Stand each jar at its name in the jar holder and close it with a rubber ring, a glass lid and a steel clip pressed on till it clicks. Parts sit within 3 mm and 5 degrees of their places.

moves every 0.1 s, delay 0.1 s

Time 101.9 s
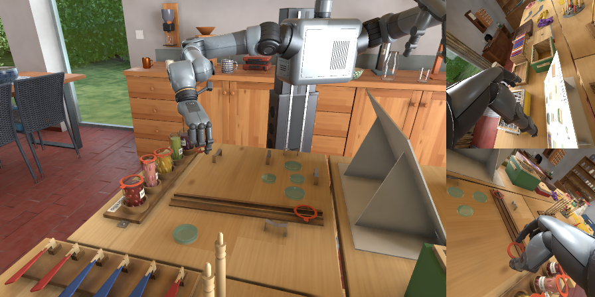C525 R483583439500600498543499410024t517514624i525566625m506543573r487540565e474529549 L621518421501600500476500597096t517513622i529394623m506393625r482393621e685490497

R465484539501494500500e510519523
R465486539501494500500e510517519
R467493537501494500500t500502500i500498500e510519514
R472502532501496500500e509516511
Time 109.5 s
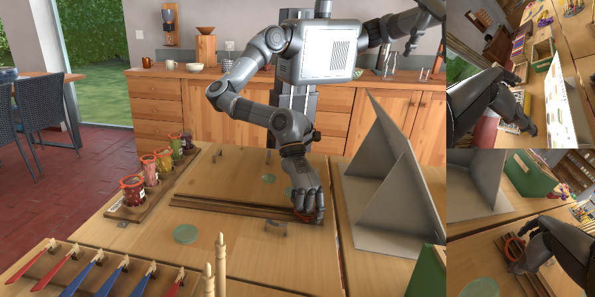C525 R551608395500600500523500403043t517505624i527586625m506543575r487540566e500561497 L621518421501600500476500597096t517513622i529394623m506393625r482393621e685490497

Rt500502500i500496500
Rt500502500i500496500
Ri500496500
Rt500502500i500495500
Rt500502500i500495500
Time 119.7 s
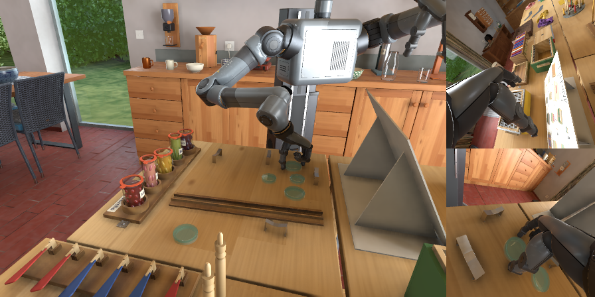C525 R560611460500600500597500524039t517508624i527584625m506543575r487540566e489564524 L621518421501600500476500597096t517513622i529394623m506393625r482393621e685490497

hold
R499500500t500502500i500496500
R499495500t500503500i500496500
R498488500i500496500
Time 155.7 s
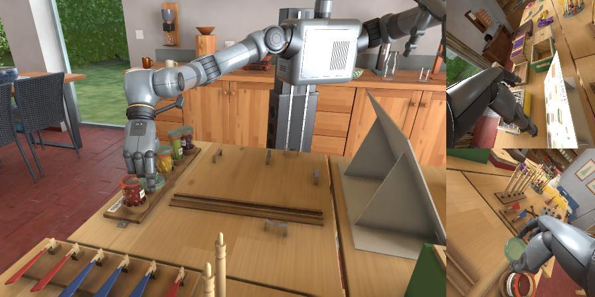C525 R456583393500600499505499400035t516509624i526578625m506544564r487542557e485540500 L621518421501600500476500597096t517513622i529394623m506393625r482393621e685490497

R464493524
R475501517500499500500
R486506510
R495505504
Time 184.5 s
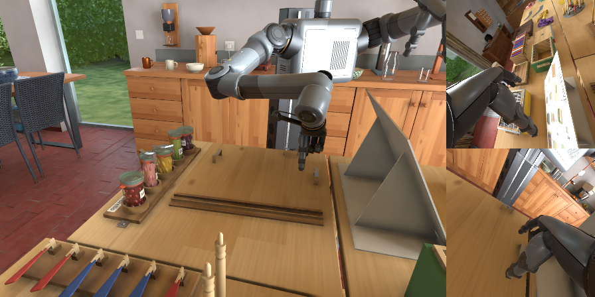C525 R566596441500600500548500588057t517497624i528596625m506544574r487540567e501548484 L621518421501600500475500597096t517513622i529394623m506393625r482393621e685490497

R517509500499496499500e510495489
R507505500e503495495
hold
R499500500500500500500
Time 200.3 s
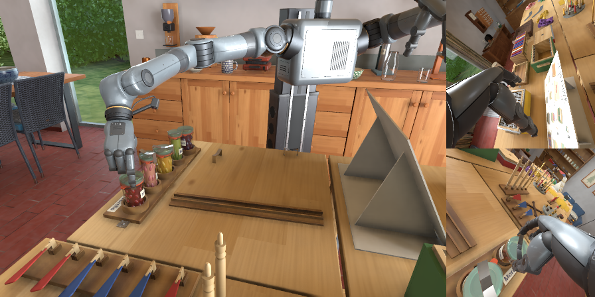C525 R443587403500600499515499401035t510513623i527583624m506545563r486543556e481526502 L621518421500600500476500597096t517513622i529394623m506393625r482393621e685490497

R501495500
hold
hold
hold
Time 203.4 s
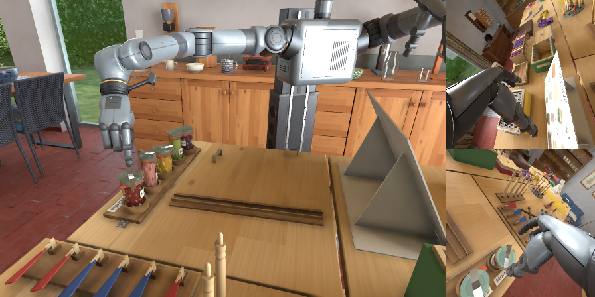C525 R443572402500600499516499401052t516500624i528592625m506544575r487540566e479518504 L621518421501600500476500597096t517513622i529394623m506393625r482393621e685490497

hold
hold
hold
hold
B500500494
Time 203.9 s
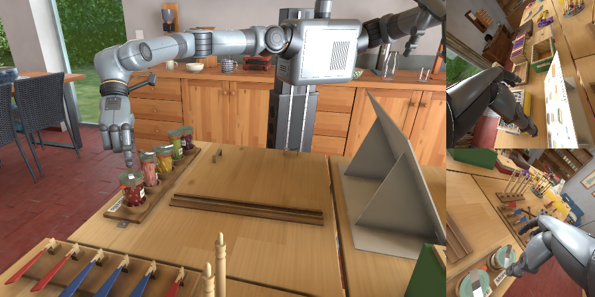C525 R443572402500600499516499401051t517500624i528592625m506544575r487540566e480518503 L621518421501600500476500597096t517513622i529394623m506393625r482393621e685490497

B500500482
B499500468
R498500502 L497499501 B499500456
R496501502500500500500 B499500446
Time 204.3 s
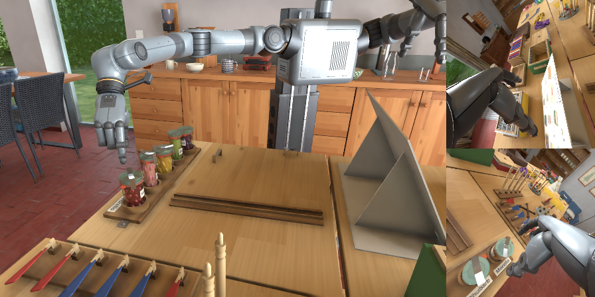C525 R436572409500600499511499401051t517500624i528592625m506544575r487540566e477518509 L615518420500600500480500598096t517513622i529394623m506393625r482393621e682490493

R497500502 B499500437
L499500500 B499500431
B498500426
R500499501500501500500 B498500423
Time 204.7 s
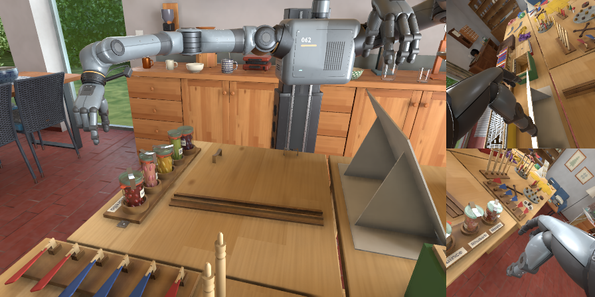C525 R410572441500600500493500400051t517500624i528592625m506544575r487540566e468518531 L587518419500600500498500600096t517513622i529394623m506393625r482393621e667490479

B498500422
B499500422
B499500426
B498500432
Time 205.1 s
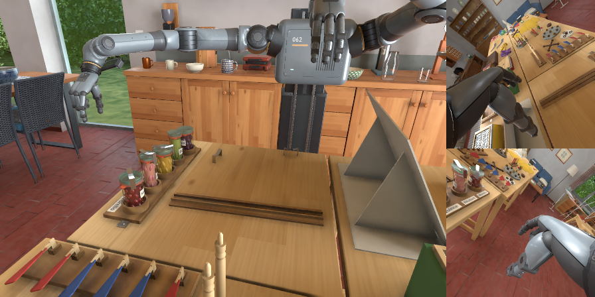C525 R386572488500600500470500405051t517500624i528592625m506544575r487540566e464518562 L553518426500600500521500598096t517513622i529394623m506393625r482393621e644490465

B498500441
B499500450
R501499499 B499500461
R501500497 B499500473
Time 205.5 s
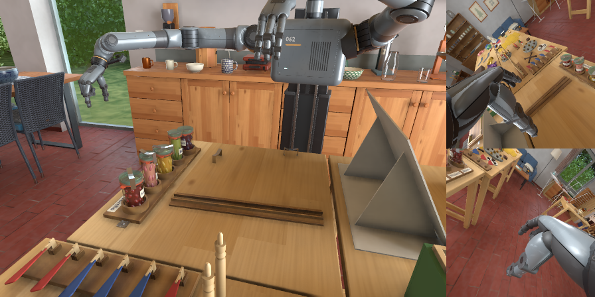C525 R375572529500600499453499412051t517500624i528592625m506544575r487540566e465518587 L528518437500600499539500592096t517513622i529394623m506393625r482393621e625490458

L502501498 B500500485
R501499497500499500500 L503500498
hold
hold
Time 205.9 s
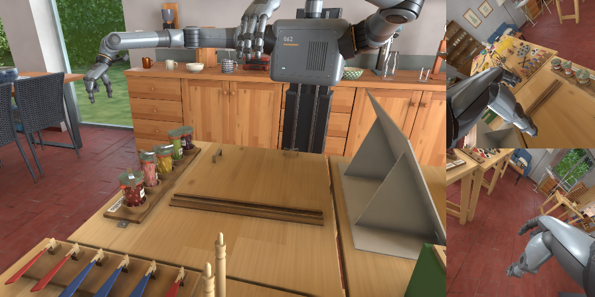C525 R373572541500600499448499415051t517500624i528592625m506544575r487540566e466518594 L521518440500600499544500590096t517513622i529394623m506393625r482393621e619490457

hold
hold
hold
R501500500
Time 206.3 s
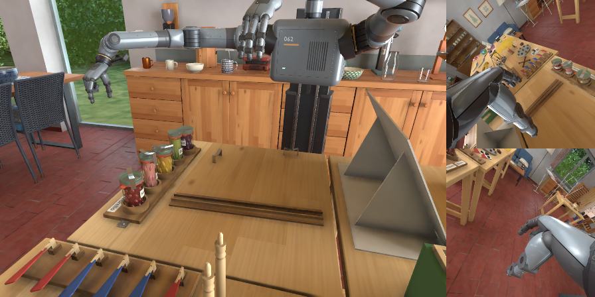C525 R373572540500600499449499414051t517500624i528592625m506544575r487540566e466519593 L522518440500600499543500590096t517513622i529394623m506393625r482393621e619490457

hold
hold
hold
hold
L498501502501500501500
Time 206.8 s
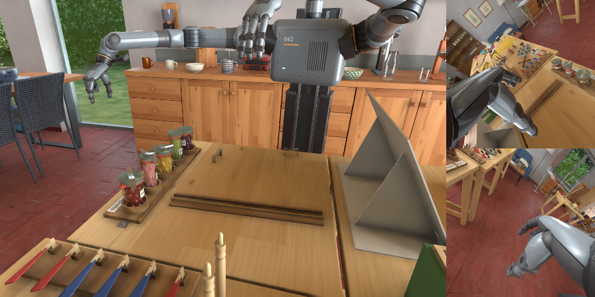C525 R373572540500600499449499414051t517500624i528592625m506544575r487540566e466518594 L522518440500600499543500590096t517513622i529394623m506393625r482393621e619490457

L496503505503499503500
L493506508505498505500
L489508512507498507500e499504499
L485510516510498509500e499504499
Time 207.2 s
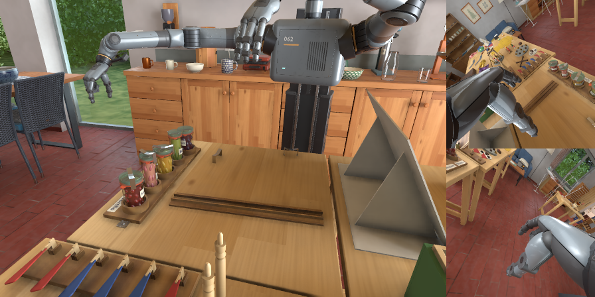C525 R373572540500600499449499414051t517500624i528592625m506544575r487540566e466518594 L519520443495600505542498591096t517513622i529394623m506393625r482393621e619491457

L483510520513496511500e498507498
L481511524516495512500e497509498
L478512528519493514500e497510498
L477511531522491515500e496511498
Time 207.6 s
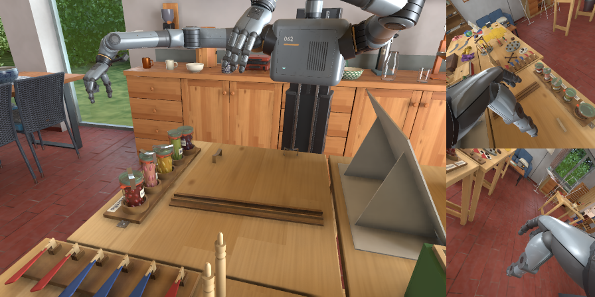C525 R373572540500600499449499414051t517500624i528592625m506544575r487540566e466518594 L510524453478594525537485591096t517513622i529394623m506393625r482393621e618494456

L477508534525490515500e498515497
L477507537530488515500e497516497
L477504539534486514500e498517497
L477500538537484513500e497517498
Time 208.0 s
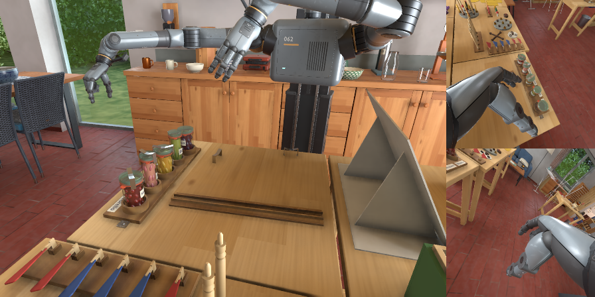C525 R373572540500600499449499414051t517500624i528592625m506544575r487540566e466518594 L499527469453570553529456585096t517513622i529394623m506393625r482393621e616500455

L478497537541482512500e498519498
L480494534545481509500e498521498
L481490530550480507500e496522499
Re499500500 L483489524553478504500e497522500
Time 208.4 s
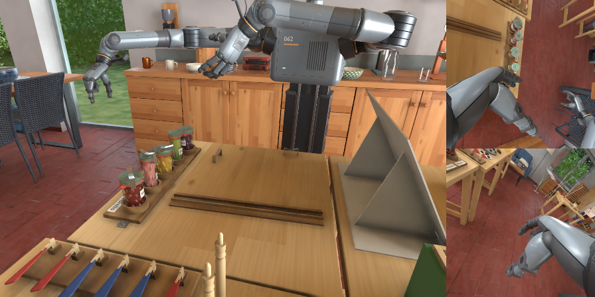C525 R373572540500600499449499414051t517500624i528592625m506544575r487540566e466518594 L489524486428521566519415549096t517513622i529394623m506393625r482393621e614507454

L484490519556477501500e497523500
L485490513559478498500e498524501
L487493506562479495500e496525502
L488496501565479492500e496526503
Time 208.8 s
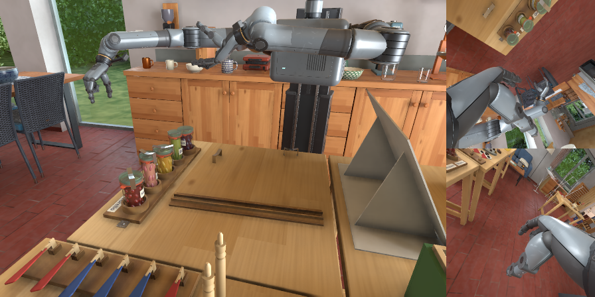C525 R373572540500600499449499414051t517500624i528592625m506544575r487540566e466518594 L481517492409476535514405471096t517513622i529394623m506393625r482393621e613517454

L488499495566479490500e498522503
L487500491568479490500
L485500485569478491500
L484498481569476492500
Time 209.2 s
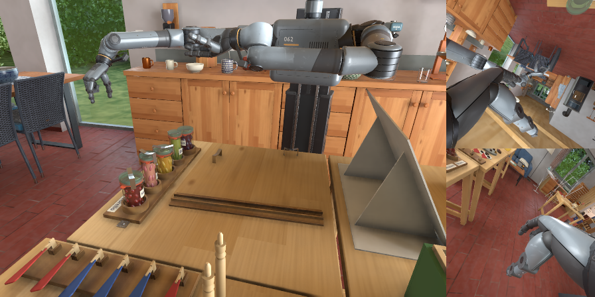C525 R373572540500600499449499414051t517500624i528592625m506544575r487540566e466518594 L475517487403485479525469408096t517513622i529394623m506393625r482393621e611526456

L484498477564476494500
L485502476558475495500
L488508476553474494500e484496506
L492514479550474494500e485492505
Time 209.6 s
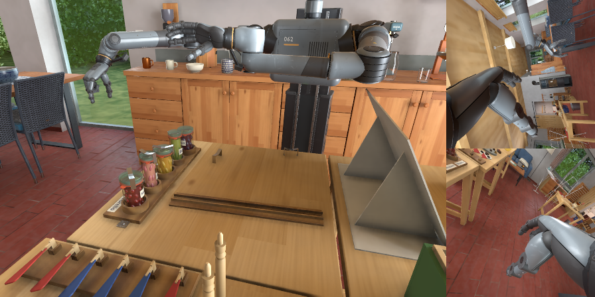C525 R373572540500600499449499414051t517500624i528592625m506544575r487540566e466518594 L468519476418531451558547433096t517513622i529394623m506393625r482393621e606530459

L497521483547473494500e485494506
L501527487544473493500e484496507
L505530491539472493500e486496507
L510533495535472492500e488495506
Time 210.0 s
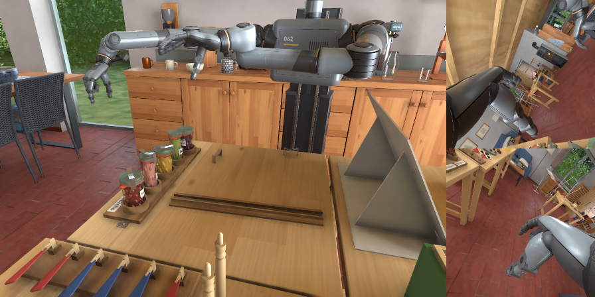C525 R373572540500600499449499414051t517500624i528592625m506544575r487540566e466518594 L468531470443572460577563503096t517513622i529394623m506393625r482393621e600528461

L513533499532472492500e488493506
L517532502528472491500e487495507
L520531505523473490500e488495507
L521528507519475490500e490494506
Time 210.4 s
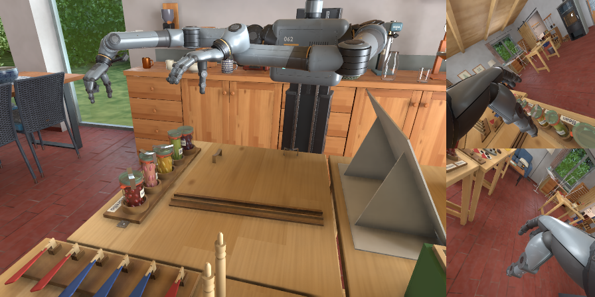C525 R373572540500600499449499414051t517500624i528592625m506544575r487540566e466518594 L475547470466592480570539559096t517513622i529394623m506393625r482393621e595526464

L522524508516476490500e491495506
L523521508512478490500e491496506
L522517508509480491500e491497506
L521514508507482491500e493495505
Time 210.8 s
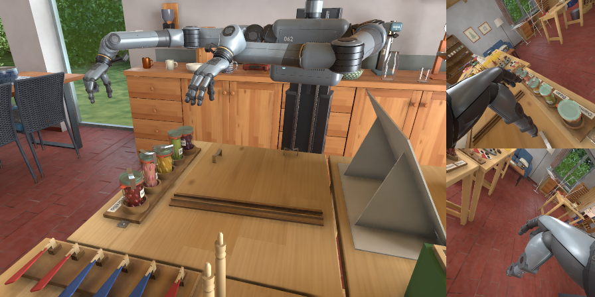C525 R373572540500600499449499414051t517500624i528592625m506544575r487540566e466518594 L485558474484599493548513587096t517513622i529394623m506393625r482393621e591525466

L519511507505485492500e492496505
L516508506503488493500e495498504
L514506505502490494500e496497503
L511504504502492495500
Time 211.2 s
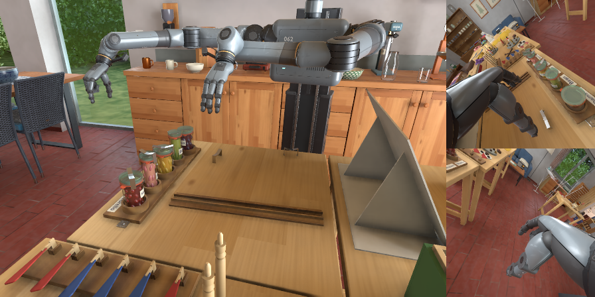C525 R373572540500600499449499414051t517500624i528592625m506544575r487540566e466518594 L493563477496600499529503596096t517513622i529394623m506393625r482393621e588524468

L507503503501495497500
L504501501
hold
hold
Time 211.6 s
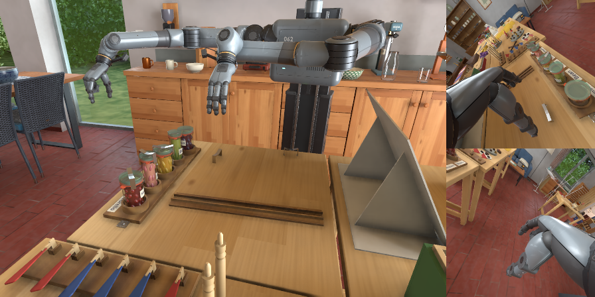C525 R373572540500600499449499414051t517500624i528592625m506544575r487540566e466518594 L496564478500600500523500597096t517513622i529394623m506393625r482393621e587524469

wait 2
Lm500508500r500502501
Lm500530495r502525501
Li500501500m500552475r505555485
Lm500550455r504558459
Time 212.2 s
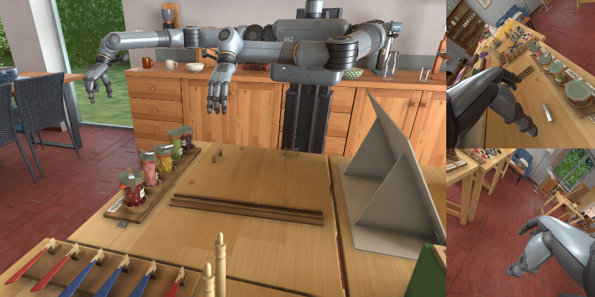C525 R373572540500600499449499414051t517500624i528592625m506544575r487540566e466518594 L496564478500600500523500597091t517513622i529394624m506416622r484411623e587523469

Lm500529459r502536450
Lr500512466
hold
Lm500500498r500501494
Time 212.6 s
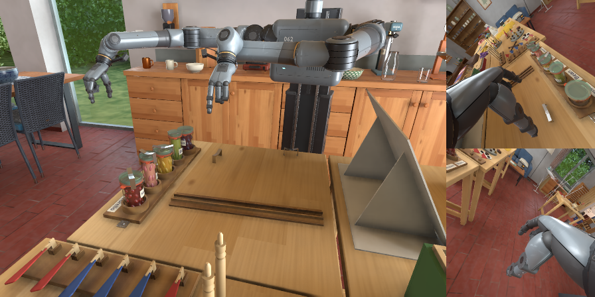C525 R373572540500600499449499414051t517500624i528592625m506544575r487540566e466518594 L496564478500600500523500597071t517513622i529395624m506456577r487460572e587523469

L500499500t500497501i499508502m500500499r500500496
L500494500t500495501i499509501e500491499
L500493500t500495501i499507501e498486499
L501508498t500496501e500488498
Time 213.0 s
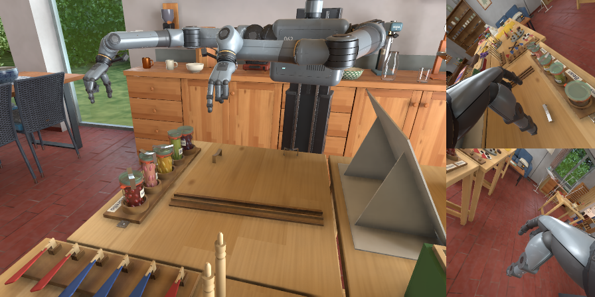C525 R373572540500600499449499414051t517500624i528592625m506544575r487540566e466518594 L496562478500600500523500597063t517509623i528403625m506456575r487460567e587522469

L502527497t500496501i500502500e500493498
L502540497501499500500t500493502i500506501m500500498r500500499e502503499
L501546499t500497500i500499500m500500499r500499500e499514502
L500548501i500498500
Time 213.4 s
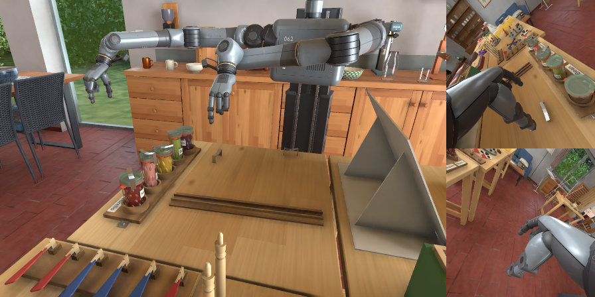C525 R373572540500600499449499414051t517500624i528592625m506544575r487540566e466518594 L497575477500600500522500597055t517503624i528407625m506456574r487460566e588519468

L501547501m500500501
L501541501
L500534500r500501500
L500525500
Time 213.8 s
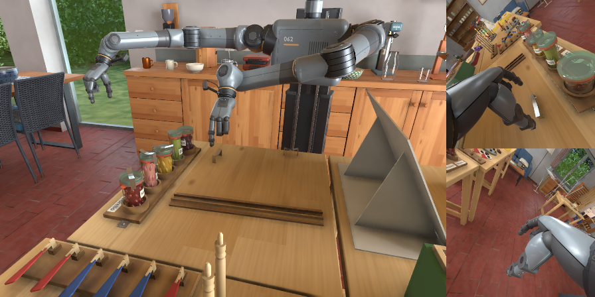C525 R373572540500600499449499414051t517500624i528592625m506544575r487540566e466518594 L497594477500600501522499597056t517503624i528405625m506456575r487459567e587529470

L501516500e497505503
L500507500
hold
hold
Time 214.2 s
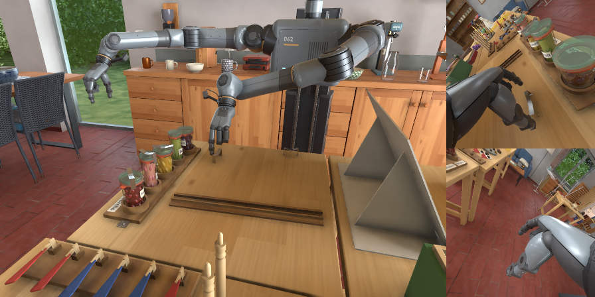C525 R373572540500600499449499414051t517500624i528592625m506544575r487540566e466518594 L497600477500600501522499597056t517503624i528405625m506456575r487460567e586532472

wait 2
L500504500t500497500i500502500
L500509499t500495500i500504500
L500514499t500495500
L500515499t500495500i500504500
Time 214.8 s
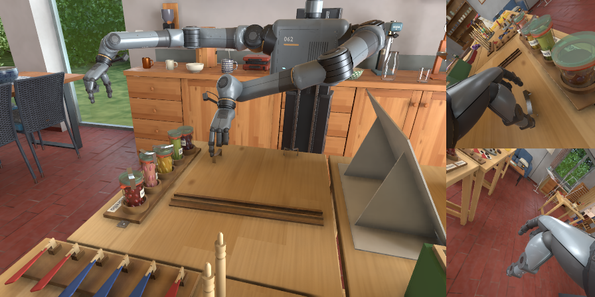C525 R373572540500600499449499414051t517500624i528592625m506544575r487540566e466518594 L496603477500600500522500597051t517499624i528408625m506456575r487460567e586533472

L500513500499500501500t500495500i500504500
L501509500t500495500i500504500
L501504500500500500500t500496500i500504500
L500501500t500496500i500504500
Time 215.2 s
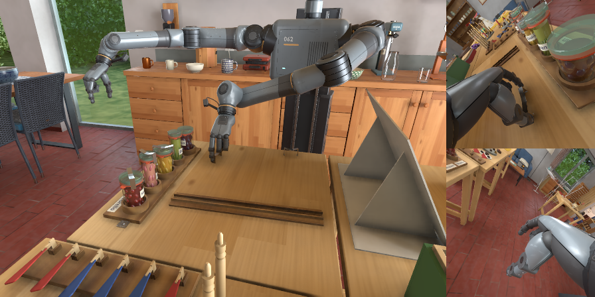C525 R373572540500600499449499414051t517500624i528592625m506544575r487540566e466518594 L497608477499600500522500597043t517494624i527412625m506456575r487460567e586535473

Li500504500
Lt500497500i500504500
Lt500494500i500507500
Lt501475497i498524496m500500497r500500498
L501500500t503458490i497540489r500500497
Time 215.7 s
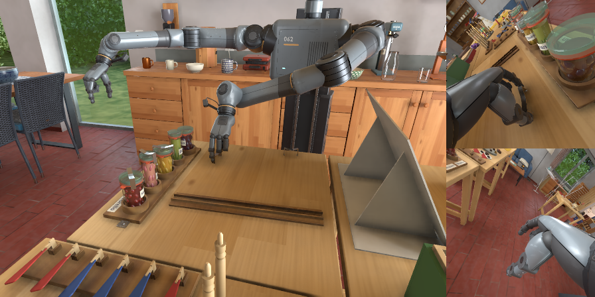C525 R373572540500600499449499414051t517500624i528592625m506544575r487540566e466518594 L496608477500600500522500597039t517491624i527416625m506456575r487460567e586536473

Lt505453487i496544485m500500497r500500497
Lt507452485i496546483m500500497r500500497
L500499500m500500497r500500497
L500494500t511453485i496547483m500500497r500500497
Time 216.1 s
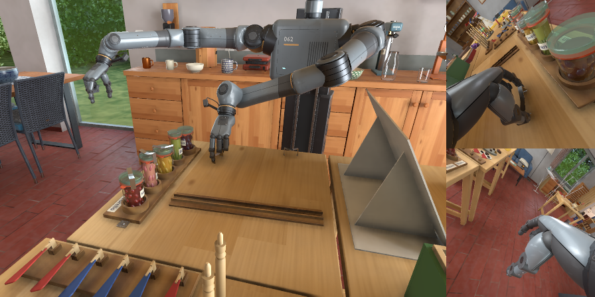C525 R373572540500600499449499414051t517500624i528592625m506544575r487540566e466518594 L497608477499600500522500598035t512488623i527417625m506456571r487460563e586536473

L500486500500501500500m500500497r500500497
L499474500500505500500e505484491
L497464501500510500500t511454485i496548482m500500497r500499497e506477488
L493458502500515500500e507475488
